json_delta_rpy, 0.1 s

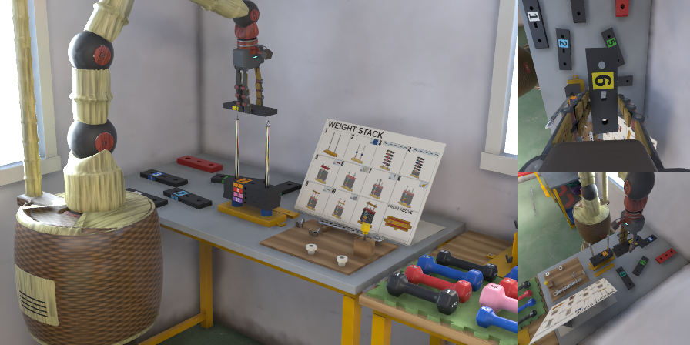R 592 -94 1032, 10 -2 -99, 99 -7 10, 56. Base. Camera -1257 -1561 1562, 75 58 -30, 62 -79 1

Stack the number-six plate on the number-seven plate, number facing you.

{"arm": {"position": {"x": -19.6, "y": -17.2, "z": 10.7}, "grip": 0.35}}
